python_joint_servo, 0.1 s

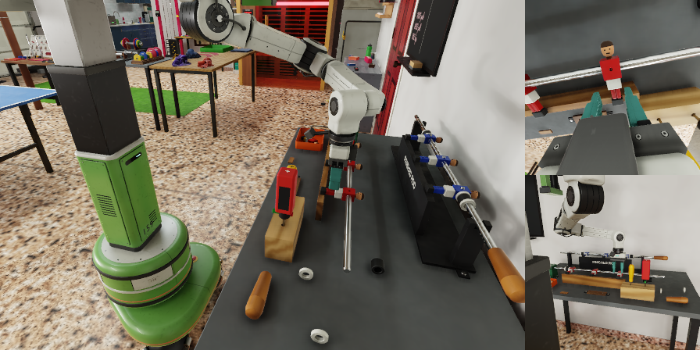R joints -52 73 107 108 -69 -80 -60, 710 -36 931, 0 0 -100, 0 -100 0, 43. Torso joints 545. Base. Camera 693 -782 1366, -23 83 -50, 96 26 0
arm.servo_j([-0.912, 1.280, 1.868, 1.878, -1.198, -1.391, -1.040])
arm.gripper.move(0.043)
torso.move(0.545)
base.move(0.000, 0.000, 0.000)

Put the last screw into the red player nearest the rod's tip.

arm.servo_j([-0.994, 1.304, 1.907, 1.997, -1.185, -1.393, -1.081])
arm.gripper.move(0.022)
torso.move(0.544)
